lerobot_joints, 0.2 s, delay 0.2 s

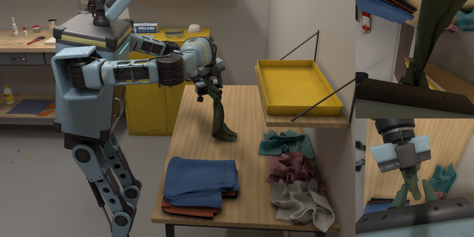R joints 105 9 -90 84 82 -81 -42, 505 37 1077, 23 12 -96, 85 46 26, 39. L joints 71 43 -83 104 121 0 125, 513 21 1037, 47 -87 -14, 88 48 0, 8. Torso joints 505. Base. Camera 518 -1549 1717, -11 89 -45, 99 10 -4
{"right_j1.pos": 104.6, "right_j2.pos": 9.4, "right_j3.pos": -90.0, "right_j4.pos": 84.4, "right_j5.pos": 82.4, "right_j6.pos": -80.8, "right_j7.pos": -42.3, "right_grip.pos": 35, "left_j1.pos": 71.2, "left_j2.pos": 42.8, "left_j3.pos": -83.5, "left_j4.pos": 104.0, "left_j5.pos": 121.0, "left_j6.pos": 0.1, "left_j7.pos": 124.7, "left_grip.pos": 7, "t1.pos": 505.0, "forward.pos": 0.0, "left.pos": 0.0, "turn_left.pos": 0.0}

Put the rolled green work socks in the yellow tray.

{"right_j1.pos": 106.6, "right_j2.pos": 9.2, "right_j3.pos": -88.1, "right_j4.pos": 83.7, "right_j5.pos": 84.3, "right_j6.pos": -83.2, "right_j7.pos": -43.1, "right_grip.pos": 54, "left_j1.pos": 71.2, "left_j2.pos": 42.8, "left_j3.pos": -83.4, "left_j4.pos": 104.0, "left_j5.pos": 121.1, "left_j6.pos": 0.1, "left_j7.pos": 124.7, "left_grip.pos": 4, "t1.pos": 505.1, "forward.pos": -0.1, "left.pos": -0.1, "turn_left.pos": 0.0}
